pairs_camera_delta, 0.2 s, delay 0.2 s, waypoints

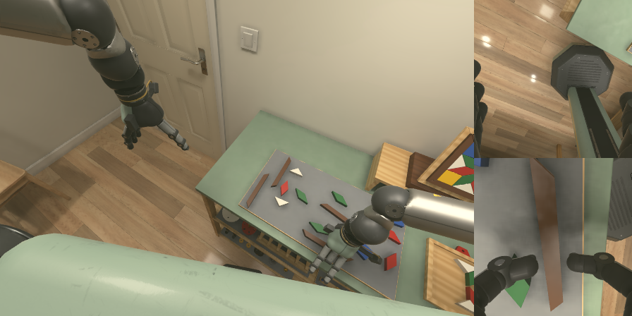R 306 294 641, -1 57 82, -56 68 -48, 24, tips 0 -22 129, 23 101 131, 0 20 130, -23 100 131. L -219 -44 534, 0 58 82, 99 14 -10, 126, tips 0 76 145, 23 -74 147, 0 -74 147, -23 -74 147. Base. Camera 732, 0 -58 -82

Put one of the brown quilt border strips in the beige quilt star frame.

R: position x=+0 y=+7 z=+10 grip=-3 thumb thumb_x=+0 thumb_y=+1 thumb_z=+0 index index_x=+0 index_y=+0 index_z=+0 middle middle_x=+0 middle_y=-1 middle_z=+0 ring ring_x=+0 ring_y=+2 ring_z=-2 | L: position x=+0 y=+0 z=+0 | base forward=+0 left=+0 turn_left=+0.0
